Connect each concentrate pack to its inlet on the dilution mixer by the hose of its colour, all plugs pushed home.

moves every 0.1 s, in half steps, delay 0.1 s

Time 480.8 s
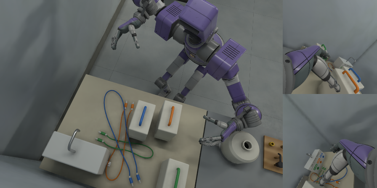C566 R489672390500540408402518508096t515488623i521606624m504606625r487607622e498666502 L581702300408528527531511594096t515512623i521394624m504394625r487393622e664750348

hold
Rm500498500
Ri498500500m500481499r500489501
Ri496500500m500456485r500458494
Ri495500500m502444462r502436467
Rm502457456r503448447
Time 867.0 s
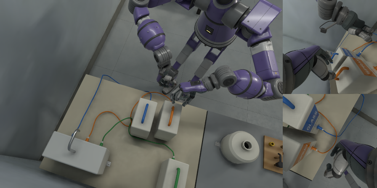C566 R552720364573558464444581518024t516520607i517574608m507544574r490541566e503654444 L553689329470582451594519473046t515484625i524422626m506422626r490459566e659679340

R505466550t499496500 L535432525
R505468550t500499499 L535434527
R505476540 L526448520
R504484526 L516466512
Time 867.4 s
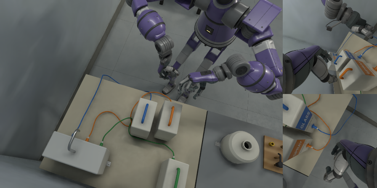C566 R553714374573558464444581518030t516516607i516578608m507544574r490541566e499651452 L560676334470582451594519473057t515489625i524418626m506417625r490459566e662673340

R501492513 L507482504
L504496501
R500500500
hold
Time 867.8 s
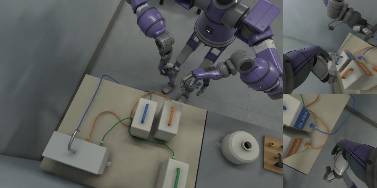C566 R553713376573558464444581518030t516516607i516578608m507544574r490541566e499650454 L561673334470582451595519473057t515489625i524418626m506417625r490459566e662672340

hold
hold
hold
hold
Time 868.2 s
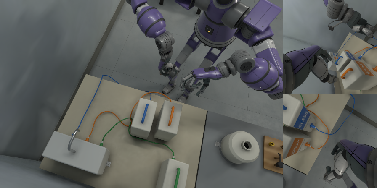C566 R554713376573558464445581518030t516516607i516578608m507544574r490541566e499650453 L561673334470582451595519473057t515489625i524418626m506417625r490459566e662672340

hold
hold
hold
hold
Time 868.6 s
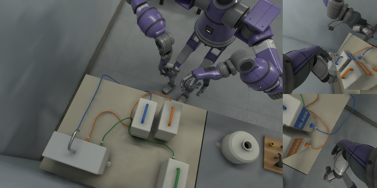C566 R554713376573558464445581518030t516516607i516578608m507544574r490541566e499650453 L561674334470582451595519473057t515489625i524418626m506417625r490459566e662672340

done
